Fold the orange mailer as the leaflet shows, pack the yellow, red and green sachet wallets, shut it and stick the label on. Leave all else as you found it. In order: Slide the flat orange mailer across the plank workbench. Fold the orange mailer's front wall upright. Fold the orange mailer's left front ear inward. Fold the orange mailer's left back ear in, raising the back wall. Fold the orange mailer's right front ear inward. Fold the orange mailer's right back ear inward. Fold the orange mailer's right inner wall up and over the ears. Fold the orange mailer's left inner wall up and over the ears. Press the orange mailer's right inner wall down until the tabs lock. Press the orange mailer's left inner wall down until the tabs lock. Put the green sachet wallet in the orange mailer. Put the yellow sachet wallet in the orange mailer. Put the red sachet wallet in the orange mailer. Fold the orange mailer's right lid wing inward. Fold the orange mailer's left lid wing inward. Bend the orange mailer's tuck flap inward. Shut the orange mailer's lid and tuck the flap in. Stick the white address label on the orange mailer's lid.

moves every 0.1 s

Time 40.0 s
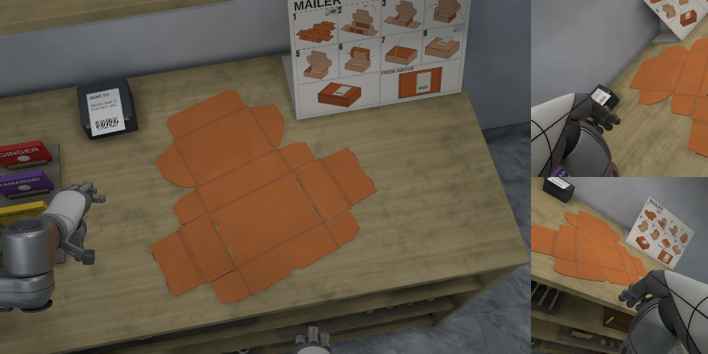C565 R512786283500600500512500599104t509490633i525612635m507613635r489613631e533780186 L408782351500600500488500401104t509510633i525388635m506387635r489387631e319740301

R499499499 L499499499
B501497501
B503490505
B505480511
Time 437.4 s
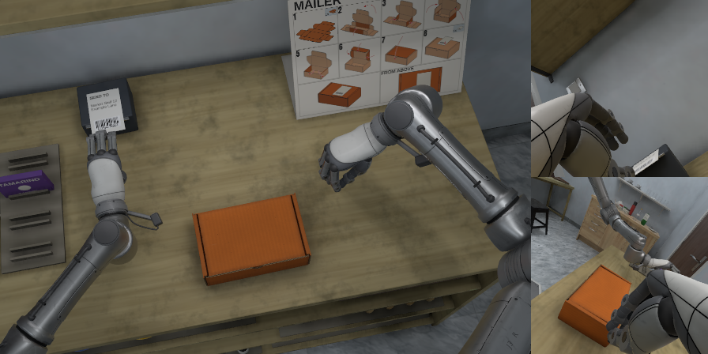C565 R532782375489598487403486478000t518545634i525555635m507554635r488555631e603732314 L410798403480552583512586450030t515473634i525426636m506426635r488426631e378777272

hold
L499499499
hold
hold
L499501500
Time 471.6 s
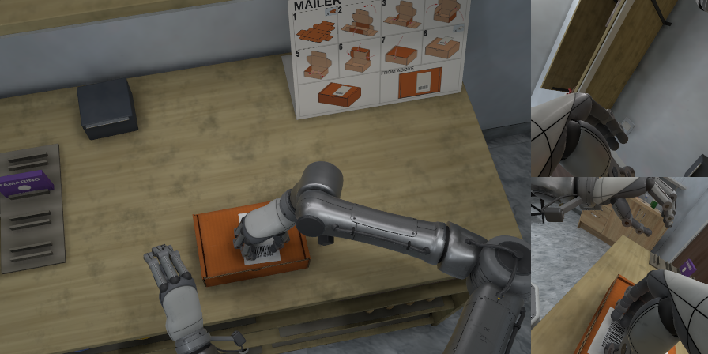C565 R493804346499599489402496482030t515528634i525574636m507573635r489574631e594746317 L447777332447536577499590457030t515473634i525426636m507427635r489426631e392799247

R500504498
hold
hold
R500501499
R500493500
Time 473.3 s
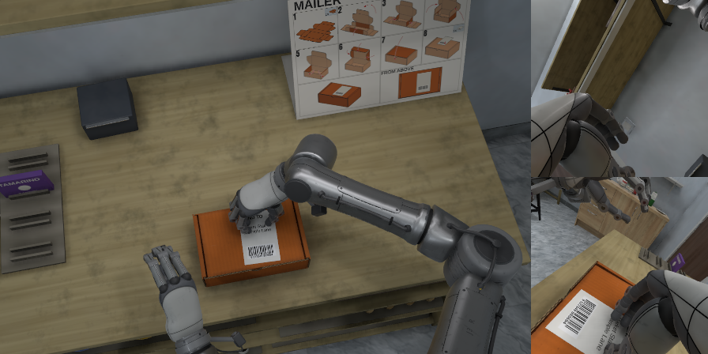C565 R491804360499599489402497482030t515528634i525574636m507573635r489574631e585746322 L447777332447536577499590457030t515473634i525426636m507427635r489426631e392799247

R500503499
R500496499
R500489499
R499482498e501489504
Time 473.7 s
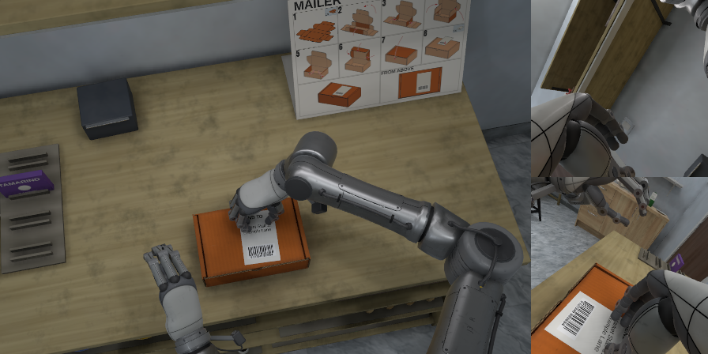C565 R491801361499599489402497482030t515528634i525574636m507574635r489574631e585745322 L446777333447536577499590457030t515473634i525426636m507427635r489426631e392799247

R499482498
R500489498
hold
hold
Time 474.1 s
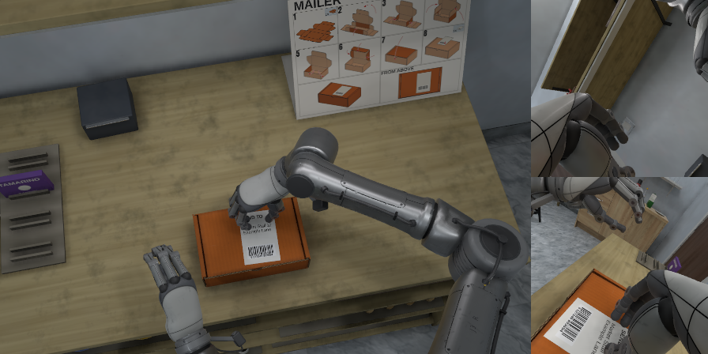C565 R491798360499599489402497482030t515528634i525574636m507574635r489574631e586742323 L446777332447536577499590457030t515473634i525426636m507427635r489426631e392799247

R500485498t500499500i500501500m500501500r500501500 Lt500501500i500499500m500499500r500499500
R503471498t499495500i500504500m500504500r500504500 Lt499504500i500496500m500495500r500495500
R515469499t499492500i500508500m500508500r500508500 Lt499508500i500492500m500492500r500492500
R529475500t499491500i500508500m500509500r500508500 Lt499508500i500492500m500491500r500491500
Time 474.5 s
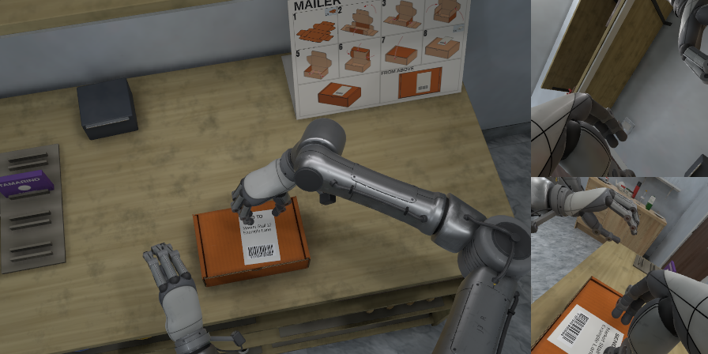C565 R495788360499599489402497482041t514522634i525580636m507580635r488580631e589738323 L446777332447536577499590457041t514478634i525420636m507420635r489420631e392799247

R538482502i500506500m500506500
R543486503
R544488503t500499500r500501500 Li500499500
R544488503e522485486
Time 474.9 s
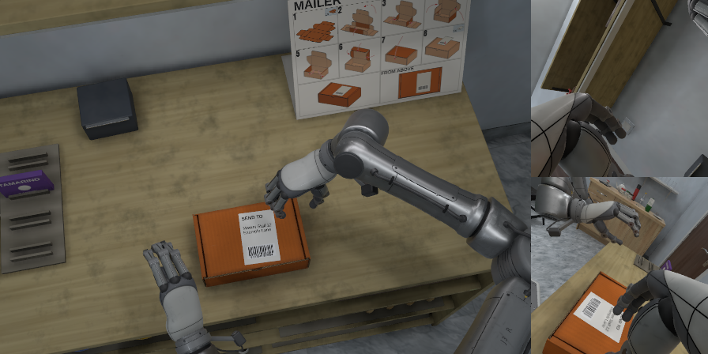C565 R513782362498599489402496482050t513518634i525584636m507584635r488584631e600732317 L447777332447536577499590457049t513482634i525417636m507416635r489416631e392799247

R544488503e520483487
R544488504
R544488504
R544488503
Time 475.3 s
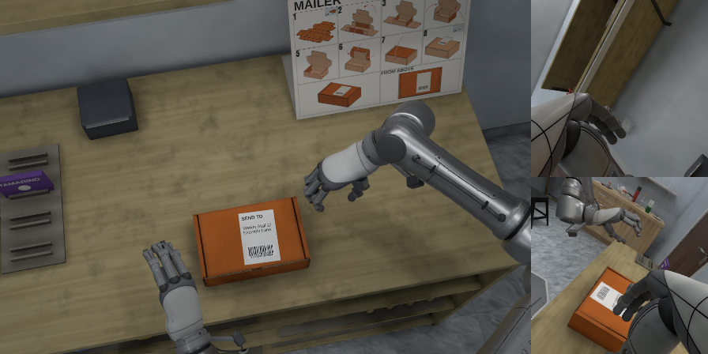C565 R532777364498599489402496482050t513518634i525584636m507584635r488584631e610726310 L447777332447536577499590457049t513482634i525417636m507416635r489416631e392799247

R544488503500500499500
R541488503
R525492501
R508497500
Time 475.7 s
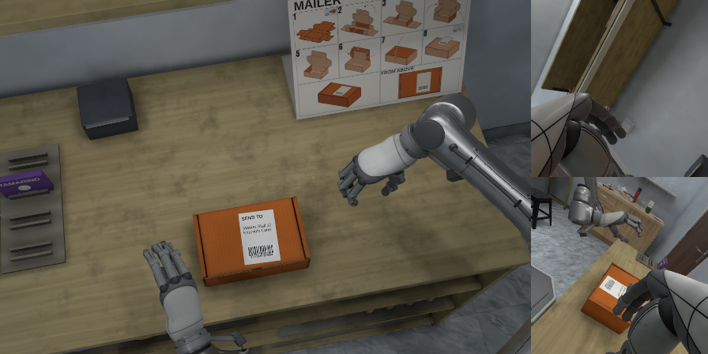C565 R546774365498599489402496482050t513518634i525584636m507584635r488584631e615721304 L447777332447536577499590457049t513482634i525417636m507416635r489416631e392799247

hold
R498499499
hold
hold
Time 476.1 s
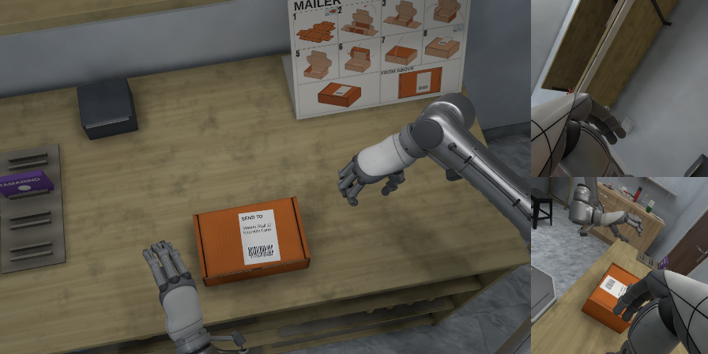C565 R546774365499599489402497482050t513518634i525584636m507584635r488584631e615721304 L446777332447536577499590457049t513482634i525417636m507416635r489416631e392799247

L500499498
R499498499
hold
hold
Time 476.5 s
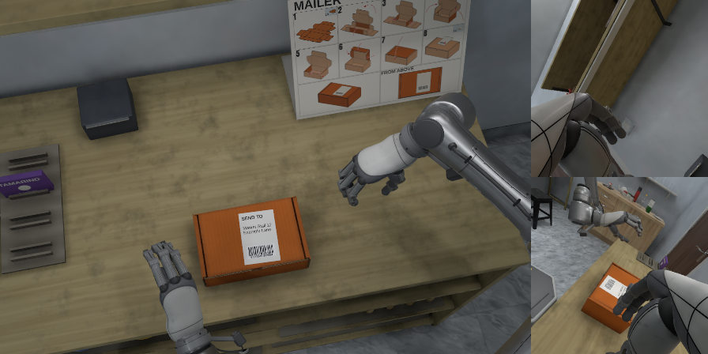C565 R546774365499599489402497482050t513518634i525584636m507584635r488584631e615721304 L447777332447536577499590457049t513482634i525417636m507416635r489416631e392799247

R499499498
hold
hold
hold
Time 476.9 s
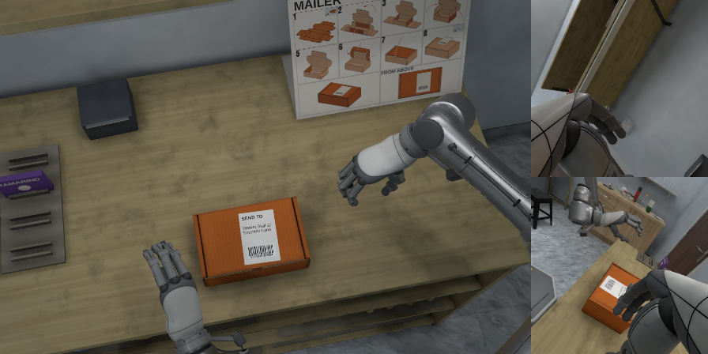C565 R546774365499599489402497482050t513518634i525584636m507584635r488584631e615721304 L447777332447536577499590457049t513482634i525417636m507416635r489416631e392799247

done
